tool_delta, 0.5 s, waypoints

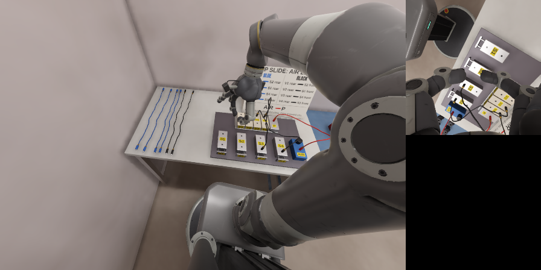R 143 437 370, -12 96 -24, -31 19 93, 23, tips 0 -24 158, 30 124 157, 0 22 160, -30 124 157. Base. Head 13 57. Camera 1546, 0 84 54, 100 0 0

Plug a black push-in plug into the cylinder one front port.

R648572609502521439499t500500500m500500500r500499501 B500500500
